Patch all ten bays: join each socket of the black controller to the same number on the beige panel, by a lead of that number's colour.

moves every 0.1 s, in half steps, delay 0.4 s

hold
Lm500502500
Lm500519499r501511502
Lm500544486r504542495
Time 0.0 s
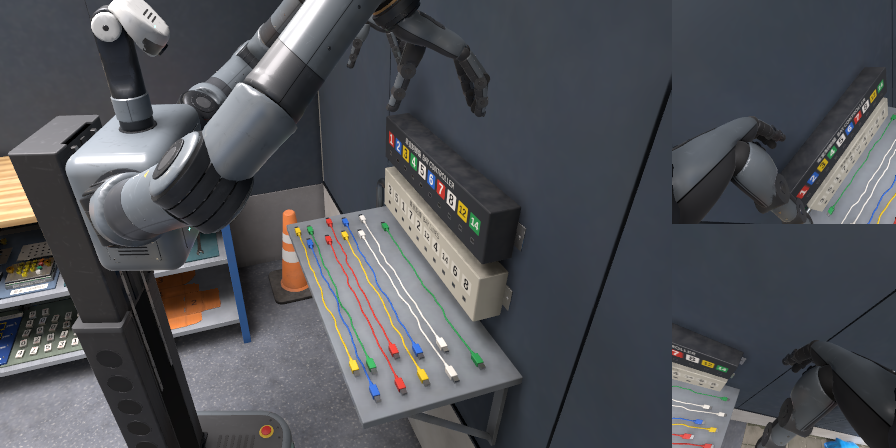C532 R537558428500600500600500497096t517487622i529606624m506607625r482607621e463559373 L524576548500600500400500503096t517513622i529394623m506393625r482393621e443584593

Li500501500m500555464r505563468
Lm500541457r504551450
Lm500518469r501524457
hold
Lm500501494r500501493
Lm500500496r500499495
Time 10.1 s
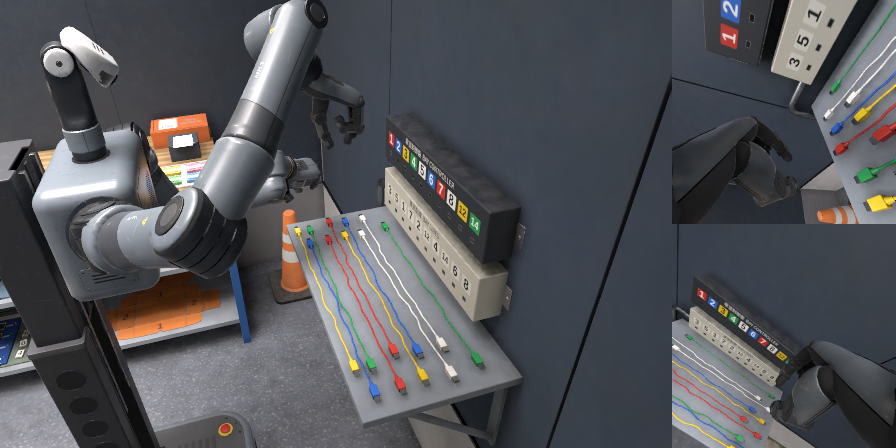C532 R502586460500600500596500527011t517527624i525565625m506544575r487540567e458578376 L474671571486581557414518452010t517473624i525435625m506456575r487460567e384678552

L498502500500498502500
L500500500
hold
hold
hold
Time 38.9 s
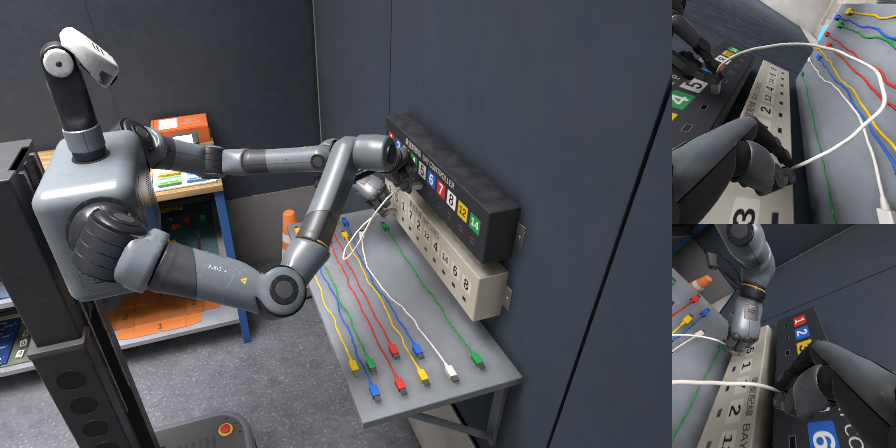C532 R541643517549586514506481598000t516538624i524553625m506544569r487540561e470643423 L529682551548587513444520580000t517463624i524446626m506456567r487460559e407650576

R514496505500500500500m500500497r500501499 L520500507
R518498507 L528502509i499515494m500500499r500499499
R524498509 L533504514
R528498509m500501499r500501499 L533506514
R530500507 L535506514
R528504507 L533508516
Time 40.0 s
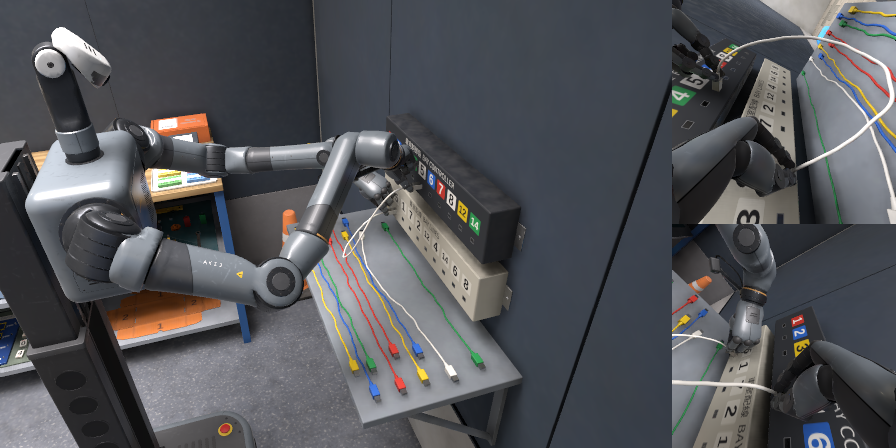C532 R542641517549586514505482598000t517535625i524552624m506545563r486543556e471641425 L532681551547587512444519581000t517465625i524449625m506455564r486457557e412648573

R520506503 L521508513
R504504498 L502506508
R496504498 L492504504t501484495i499510496
R498502498 L494504502t501488496i500507497m500500502r500501501
hold
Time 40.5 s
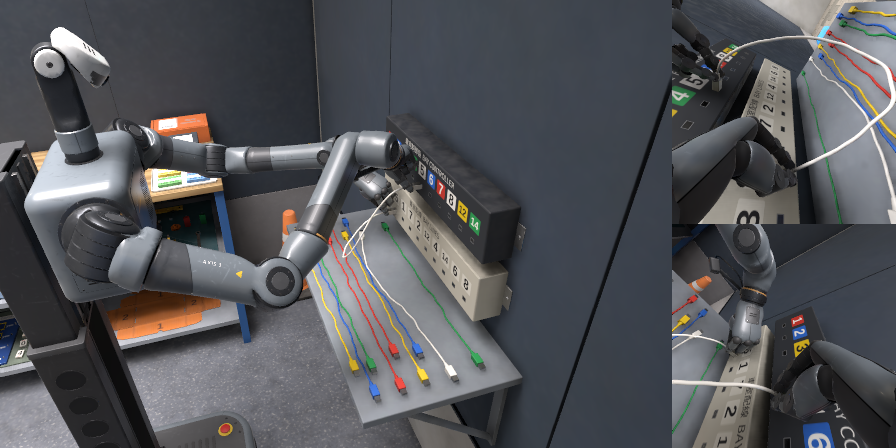C532 R542641517549586514505481598000t517535625i524552624m506545563r486543556e471641425 L532681551547587512444519581000t517466625i524449625m506455564r486457557e412648573

R500500500 L498502502t502487496i499510496m500500502r500501502
Lt502487496i499512495
Lt503486496i499513495
Rt502515495i499490496m500500501r500500501 Lt502489497i499511496
Rt502505498i500499499m500499505r500499504 Lt502497498i500502498m500501504r500501503
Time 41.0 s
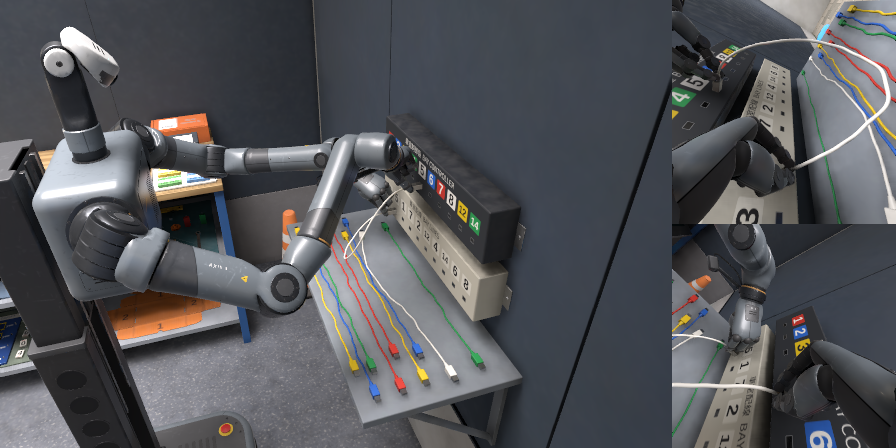C532 R542642517549586513506481598000t516536624i524553624m506545563r486543556e471643423 L531681551548587513444520580000t516463624i524447625m506455565r487458557e409649575

Rt502495499i501509500m500500506r500498508 Lt502507499i501492499m500500506r500502506
R500498500t501492499i501512500m500498508r500500507 L500500498t501511500i501489499m500500506r500502507
Rt501491500i501512501m500499507r500499505 Lt501511501i501489500m500500506r500500505
Rt500494500i500506500m500500505r500499503 Li500494500
Rt500498500i500501500m500501503 Lt500502500m500500502
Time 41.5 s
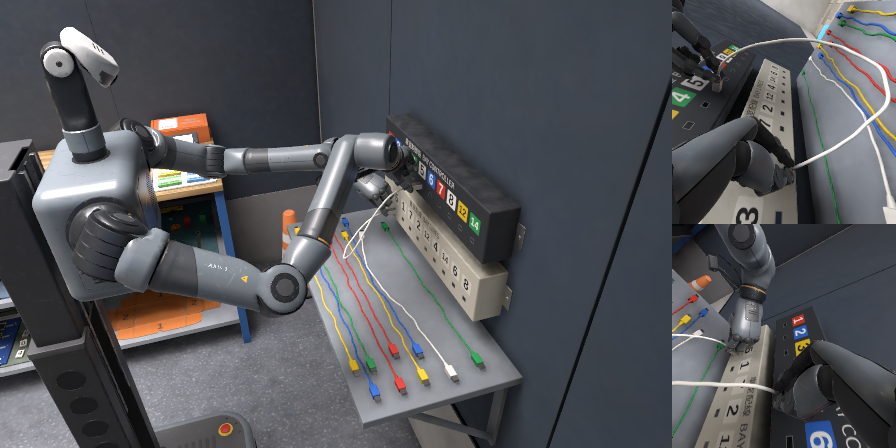C532 R542642517549586513506481598000t516536624i524554625m506544566r487542559e470643423 L531681551548587513444520580000t515462623i524445625m506456568r487459560e408649575

hold
R484498495500500496500 L486496497500500498500i500501500
R459492488502500490500 L462492490500500496500
R427490479505504480500 L431490481502496494500
R399488469508510466500 L403488471504490490500
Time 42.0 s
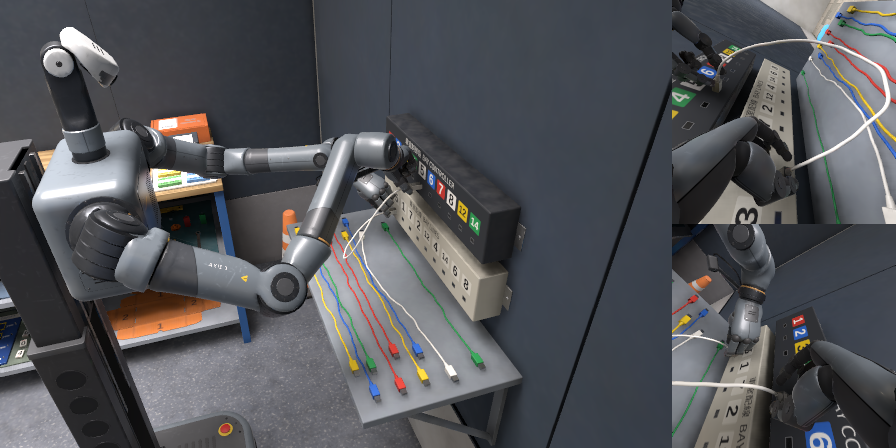C532 R542642517549586514506481598011t517527623i525565625m506544575r487540566e471642424 L531681551548587513444520580011t517473624i525434625m506456575r487460566e408649575

R398500457508520466500 L394490465504480490500
R421516440505532478500 L398496463504466494500
R459534428502542492500 L407500468504456498500
R496548422502546502500 L415502476504452500500
R516556419502548506500 L418504488504452500500
